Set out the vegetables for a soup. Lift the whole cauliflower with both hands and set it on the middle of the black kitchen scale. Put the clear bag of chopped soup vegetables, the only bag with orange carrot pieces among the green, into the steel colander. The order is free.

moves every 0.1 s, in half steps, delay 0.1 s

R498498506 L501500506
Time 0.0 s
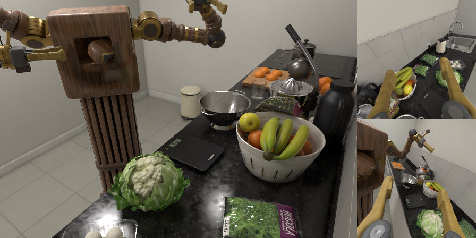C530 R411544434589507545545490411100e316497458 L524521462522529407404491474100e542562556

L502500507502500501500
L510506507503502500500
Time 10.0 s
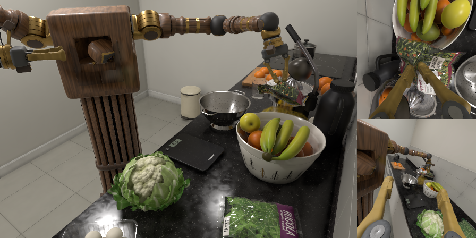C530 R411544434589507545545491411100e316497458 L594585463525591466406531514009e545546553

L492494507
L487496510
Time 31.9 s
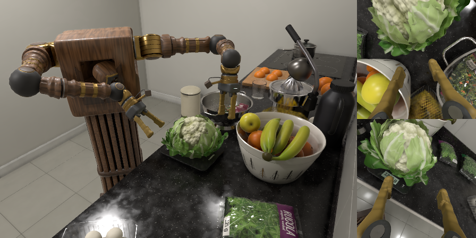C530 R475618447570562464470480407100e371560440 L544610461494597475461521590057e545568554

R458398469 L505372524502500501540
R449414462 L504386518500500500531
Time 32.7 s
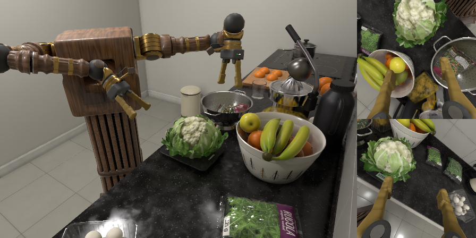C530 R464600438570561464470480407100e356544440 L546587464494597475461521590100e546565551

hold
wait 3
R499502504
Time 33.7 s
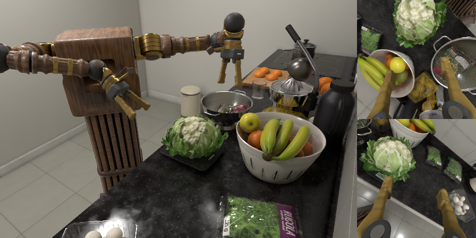C530 R464600438570562464470480407100e356544440 L546587464494597475461521590100e546565551

hold
hold
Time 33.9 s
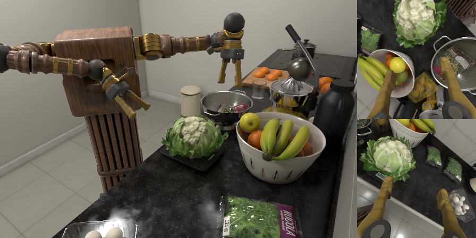C530 R464600438570562464470480407100e356544440 L546587464494597475461521590100e546565551

hold
hold
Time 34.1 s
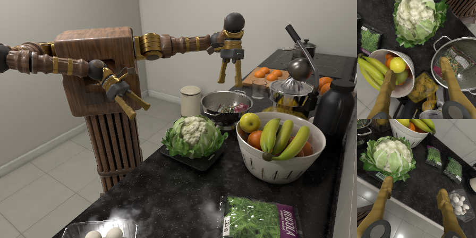C530 R464600438570562464470480407100e356544440 L546587464494597475461521590100e546565551

done
